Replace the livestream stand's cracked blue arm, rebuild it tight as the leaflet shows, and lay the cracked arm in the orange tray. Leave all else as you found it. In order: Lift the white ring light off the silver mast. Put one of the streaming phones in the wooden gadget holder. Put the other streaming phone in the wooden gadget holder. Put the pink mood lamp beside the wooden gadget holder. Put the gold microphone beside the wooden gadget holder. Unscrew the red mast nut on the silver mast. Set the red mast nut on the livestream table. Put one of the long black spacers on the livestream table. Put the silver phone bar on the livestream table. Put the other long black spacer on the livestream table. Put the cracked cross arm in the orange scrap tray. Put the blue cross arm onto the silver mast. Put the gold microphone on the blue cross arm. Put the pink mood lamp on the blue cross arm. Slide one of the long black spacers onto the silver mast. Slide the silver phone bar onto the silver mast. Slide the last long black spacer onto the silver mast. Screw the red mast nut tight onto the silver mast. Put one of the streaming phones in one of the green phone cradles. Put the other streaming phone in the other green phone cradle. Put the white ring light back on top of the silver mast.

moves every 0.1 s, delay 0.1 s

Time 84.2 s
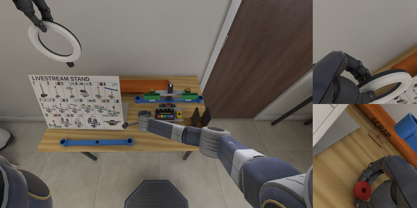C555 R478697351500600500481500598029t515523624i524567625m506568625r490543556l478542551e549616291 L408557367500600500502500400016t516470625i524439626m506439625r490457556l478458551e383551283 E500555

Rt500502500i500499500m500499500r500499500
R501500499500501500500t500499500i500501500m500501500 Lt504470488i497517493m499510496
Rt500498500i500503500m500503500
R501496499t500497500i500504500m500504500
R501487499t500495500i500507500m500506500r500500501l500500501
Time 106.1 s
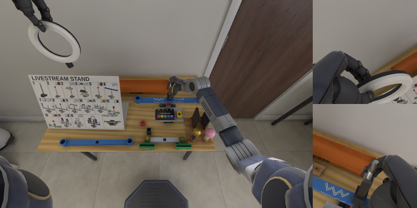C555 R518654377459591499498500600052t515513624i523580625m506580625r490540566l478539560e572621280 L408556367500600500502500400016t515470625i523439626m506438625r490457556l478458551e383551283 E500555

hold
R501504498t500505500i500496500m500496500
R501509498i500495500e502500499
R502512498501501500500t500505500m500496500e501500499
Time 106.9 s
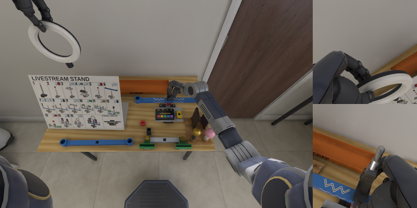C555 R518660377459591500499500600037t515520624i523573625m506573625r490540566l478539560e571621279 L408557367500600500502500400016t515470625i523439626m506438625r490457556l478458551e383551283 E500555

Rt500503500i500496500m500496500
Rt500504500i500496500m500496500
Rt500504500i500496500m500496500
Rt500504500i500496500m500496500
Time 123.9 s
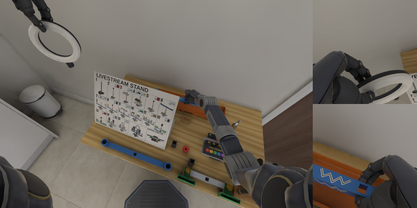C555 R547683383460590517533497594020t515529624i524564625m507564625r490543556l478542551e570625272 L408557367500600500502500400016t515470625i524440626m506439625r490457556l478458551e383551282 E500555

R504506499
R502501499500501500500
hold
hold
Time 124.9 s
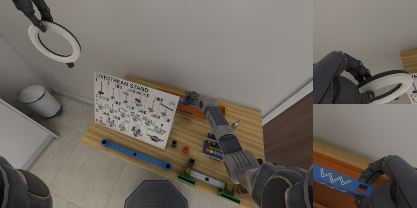C555 R548685383461590517535497594020t515529624i524564625m507564625r490543556l478542551e569625273 L408557367500600500502500400016t515470625i524440626m506439625r490457556l478458551e383551283 E500555

hold
R502507499499501499500
R503515500498501499500
R502518500
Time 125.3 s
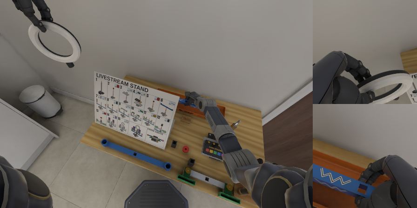C555 R549688383462591516535498593020t515529624i524564625m507564625r490543556l478542551e569624274 L408557367500600500502500400016t515470625i524440626m506439625r490457556l478458551e383551283 E500555

R501519499499501500500 L501499499
R500517499
R501512499e502495510
R501506499
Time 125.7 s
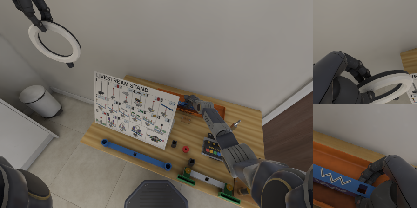C555 R549696384462591516536499593020t515528624i524563625m506563625r490543556l478542551e568623277 L408557367500600500502500400016t515470625i524440626m506439625r490457556l478458551e383551282 E500555

R501505497
hold
hold
hold
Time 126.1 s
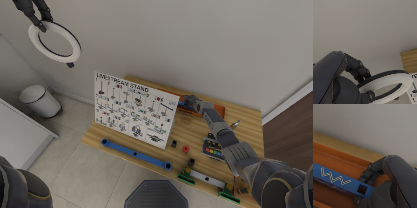C555 R549696385462591517536498593020t516528624i524563625m507562624r490543556l478542551e569622279 L408557367500600500502500400016t515470625i524440626m506439625r490457556l478458551e384551283 E500555

Re494502500
Ri498487496m499487495e488503499
Re487503499 Lt506471489
R500504497e487503500
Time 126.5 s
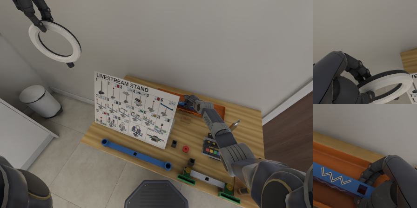C555 R549696385462591517536498593020t516528624i524563625m507562624r490543556l478542551e567623279 L408557367500600500502500400016t515470625i524440626m506439625r490457556l478458551e384551283 E500555

Re487503500
Re487502501
Re487501501
Re487500502
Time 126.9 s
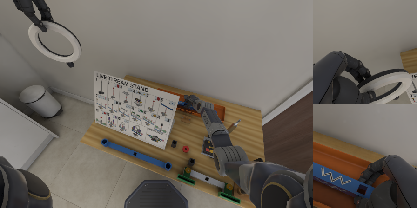C555 R549696385462591516537498593020t516528624i524563625m507562624r490543556l478542551e561624278 L408556367500600500502500400016t517470625i525439626m506439625r490457556l478458551e383551283 E500555

Re487500502
Re487500502
Re487499503
Rt502526491i498489496m499489496e487499503
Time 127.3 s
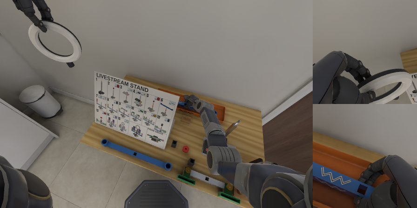C555 R549696385462591516537498593020t516528624i524563625m507562624r490543556l478542551e556625278 L408557367500600500502500400016t517470625i525439626m506439625r490457556l478458551e384551283 E500555

Rt501511497i499495498m499495498
R500503497t500499500i500501500m500501500 Lt503471489m500510495
Rt500499500i500502500m500502500
R501501497t500498500i500504501m500504501
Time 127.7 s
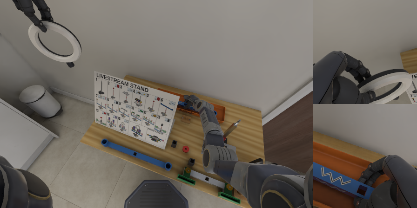C555 R549696385462591516536499593023t516525625i524563625m506562623r490543556l478542551e553625278 L408556367500600500502500400016t516470625i525439626m506439625r490457556l478458551e384551283 E500555

R501492497t500498499i500504500m500505501
R500481496t500492499i500510500m500513502r500498504l500499503
R498473486t500490500i500513500m500514501
R495471472t499492500r500498507l501498506
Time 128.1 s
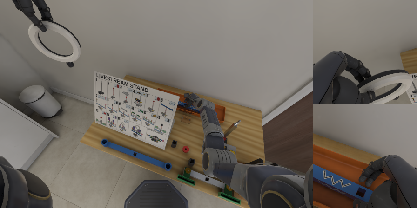C555 R548691383462591516536499593037t516520624i524572625m507572625r490542558l478541552e552626275 L408556367500600500502500400016t516470625i525440626m507439625r490457556l478458551e383551282 E500555

R493477459r500500504l500499503
R490485450r500500504l500500503
R489489445l500500502
R489489445500499501500r500500502
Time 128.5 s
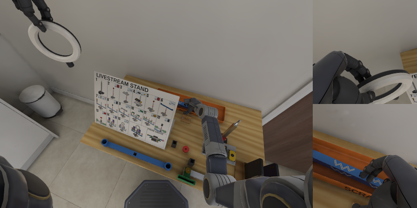C555 R545682365463591516537499593050t515514624i524579625m506579625r490541564l478540557e551632257 L408556367500600500502500400016t516470625i525440626m507439625r490457556l478458551e383551283 E500555

R489490445r500500502l500500502
R489490445t500501500r500499501
R488490445r500499501l501500501
R487490446
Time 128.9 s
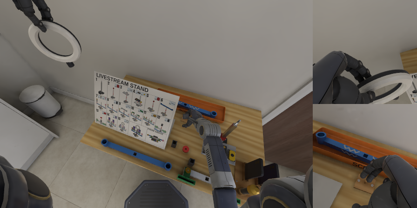C555 R540677341462591516536499593050t515514624i524579625m506579625r490540566l478540559e553632233 L408556367500600500502500400016t516470625i525440626m507439625r490457556l478458551e383551283 E500555

R483492447
R477494449l500499500
R471497453
R466499457
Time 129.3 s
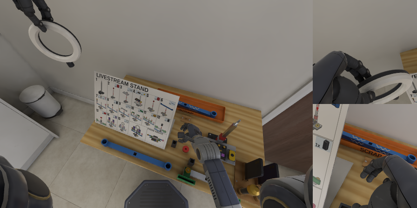C555 R531674319462591516536499593050t515514624i524579625m506579625r490540566l479539559e556625211 L408556368500600500502500400016t516470625i525440626m507439625r490457556l478458551e383551283 E500555

R462500460
R459501462
R457504467500499501500
R455508474e478488488
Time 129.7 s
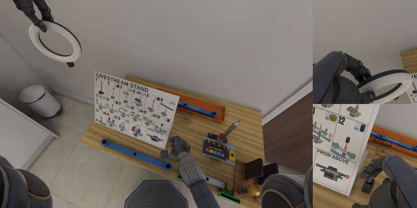C555 R514674302462591516536499593050t515514624i524579625m506579625r490540566l479539559e551616197 L408556368500600500502500400016t516470625i525440626m507439625r490457556l478458551e384551283 E500555

R453513487500498501500e476498501
R452519500500497501500e475508514
R453523507
R454523509
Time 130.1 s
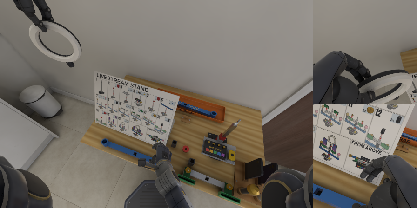C555 R493681299461591514533500594050t515514624i524579625m506579625r490540566l479539559e540614197 L408557368500600500502500400016t516470625i525440626m507439625r490457556l478458551e384551284 E500555

R457521508e486516528
R461519506e497519532
R473515504e498514525
R485510503
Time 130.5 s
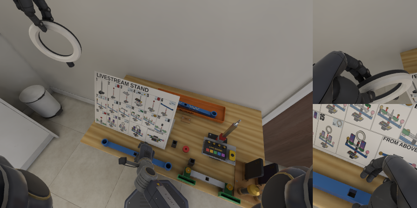C555 R474690302461591514533500594050t515514624i524579625m506579625r490540566l479539559e533621208 L408557368500600500502500400016t516470625i525440626m507439625r490457556l478458551e384551283 E500555

R493504501
hold
R500500498
hold
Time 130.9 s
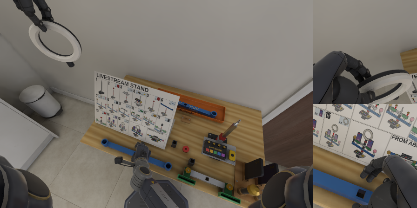C555 R471692303460591514533500594050t515514624i524579625m506579625r490540566l479539559e531622212 L408556368500600500502500400016t516470625i525440626m507439625r490457556l478458551e384551283 E500555

Rt500502500i500497500m500498500
R502504500t500505500i500495500m500496500
R502510499i500495500m500496500
R501512499500500501500t500504500i500495500m500496500
